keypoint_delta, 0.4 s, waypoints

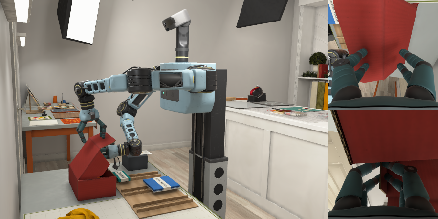R -349 425 1435, -96 11 -27, 26 -11 -96, 0, tips 19 -9 128, 19 4 126, -19 8 128, -19 -5 126. L -314 317 1349, 13 99 6, -90 15 -42, 68, tips 18 42 131, 19 -42 131, -19 -42 131, -19 42 131. Base. Camera 552, 0 14 99, 100 -1 0

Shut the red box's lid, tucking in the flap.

R499499500500500500500500500t500515493i500477484m500474483r500525481 L496535499522502508512491503t500499500i500501500m500501500r500499500 B500500500
